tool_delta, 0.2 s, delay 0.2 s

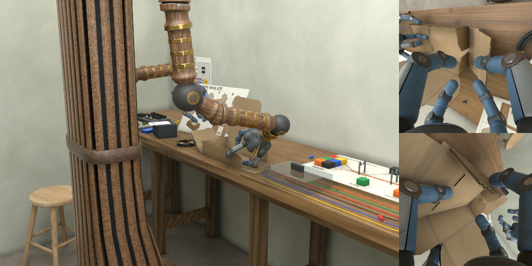R 179 544 1892, -47 59 66, -30 -81 51, 65, tips 0 -43 176, 69 -3 179, 0 42 179, -102 26 177. L 6 432 2153, 31 82 -48, -91 41 9, 50, tips 0 35 178, 34 0 178, 0 -35 179, -35 0 179. Base. Camera 594, 0 23 97, 100 1 0

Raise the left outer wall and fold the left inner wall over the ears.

R499496503498501501515t500484506i503510500m500500500r495488498 L500499500500500500499t500499500i500500500m500500500r500500501 B500500500
